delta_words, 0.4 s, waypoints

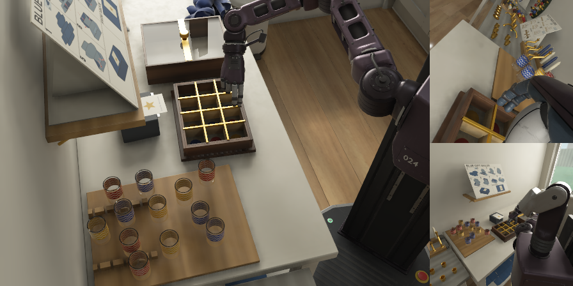R 64 968 927, 0 100 -7, -5 -7 -100, 61, tips 13 2 105, 20 76 106, 5 76 105, -8 34 56, -18 33 50. Base. Camera 1102, 0 79 61, 100 0 0

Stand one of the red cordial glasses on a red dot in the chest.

R left 59 down 23 near 147 tipaway 3 cw 23 open 1t500500500i499500500m499500500r500500500l500500500 B500500500
